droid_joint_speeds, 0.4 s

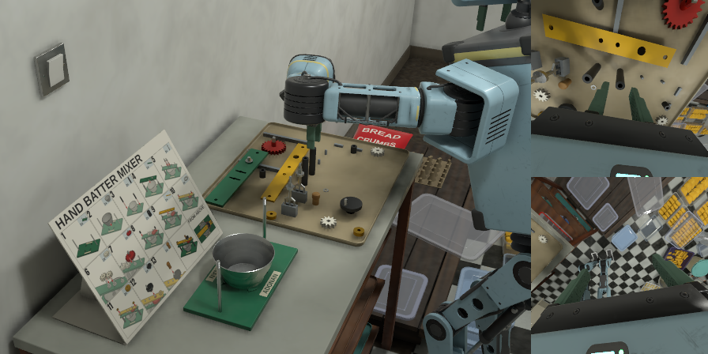R joints 10 126 26 117 126 -83 37, 383 -347 346, 0 0 -100, 0 -100 0, 110. L joints 115 50 -104 104 -91 79 81, 489 262 113, -1 0 -100, 45 -89 0, 36. Torso joints 442. Base. Camera -730 1453 1067, 65 -54 -53, -64 -77 1

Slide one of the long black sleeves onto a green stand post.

[0.00, 0.00, 0.00, 0.00, 0.00, 0.00, 0.00, 0.00, -0.09, -0.03, -0.02, -0.05, -0.07, -0.08, -0.01, 0.67, 0.000, 0.000, 0.000, 0.000]
